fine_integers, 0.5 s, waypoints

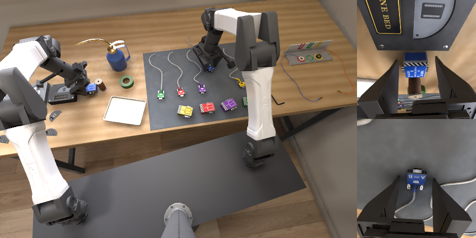R 514 -321 13, 13 4 -99, -25 97 0, 57. L 556 265 20, 3 -40 -92, 100 4 2, 64. Camera 11 -17 681, 39 -11 -91, -28 -96 0
51370,-32110,1282,-3805,29827,324,5700,55649,26530,2035,19524,20204,-3882,6400

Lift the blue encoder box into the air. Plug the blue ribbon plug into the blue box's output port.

51373,-32108,1282,-3803,29717,330,2066,55590,26530,1887,19500,20220,-3947,2995
